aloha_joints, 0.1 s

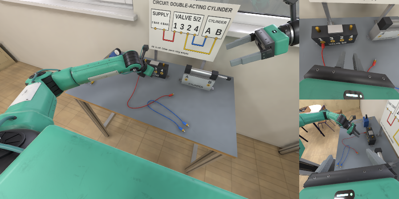R joints 65 36 -33 97 -71 89 -33, 590 -126 343, -5 82 -56, 100 4 -4, 110. L joints 61 50 -66 112 -133 63 40, 667 197 114, 64 -25 -73, -36 -93 -1, 26. Torso joints 586. Base. Camera 127 25 571, 58 20 -79, 33 -95 0
[1.070, 0.873, -1.152, 1.950, -2.328, 1.097, 0.702, 0.23, 1.139, 0.627, -0.579, 1.692, -1.235, 1.553, -0.578, 1.00, 0.586, 0.000, 0.000, 0.000]

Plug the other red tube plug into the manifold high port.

[1.051, 0.838, -1.167, 2.001, -2.318, 1.050, 0.628, 0.23, 1.139, 0.627, -0.579, 1.691, -1.235, 1.553, -0.578, 1.00, 0.586, 0.000, 0.000, 0.000]
